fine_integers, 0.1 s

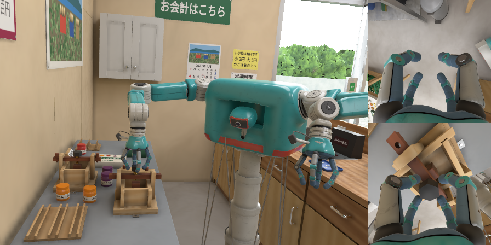R 518 -221 929, 1 1 -100, -86 52 -1, 47, tips 0 -30 123, 30 0 123, 0 30 123, -30 0 123. L 421 408 1029, 40 13 -91, 11 -99 -9, 44, tips 0 29 123, 29 0 123, 0 -29 123, -29 0 123. Base. Camera 1294 633 1332, -76 -62 -19, -64 77 6
51840,-22062,92934,-15376,27201,-8,4699,0,-3013,12259,2989,0,12283,0,3026,12289,-3029,0,12316,42115,40784,102903,-29558,-1408,-6288,4436,0,2912,12329,2887,0,12317,0,-2864,12325,-2931,0,12294,0,0,0

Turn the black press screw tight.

51840,-22109,92944,-21240,22910,-81,4664,0,-2993,12254,3062,0,12279,0,2972,12278,-3058,0,12311,42118,40771,102873,-29558,-1409,-6295,4467,0,2910,12333,2920,0,12326,0,-2890,12333,-2964,0,12303,-24,0,0
